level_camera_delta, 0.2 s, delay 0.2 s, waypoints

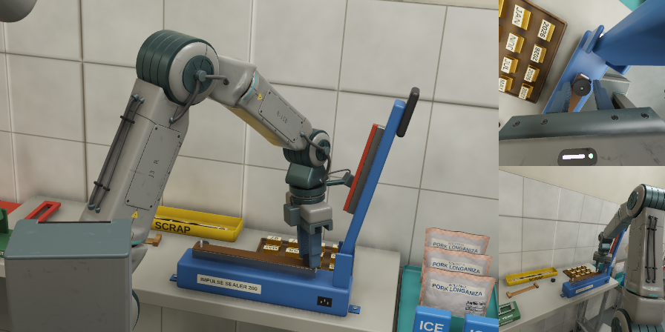R 150 660 1224, 10 99 -3, 36 -7 -93, 36. Base. Camera 1602, 2 36 93, 100 -5 0

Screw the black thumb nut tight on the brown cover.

R500500500490394503500 B500500500
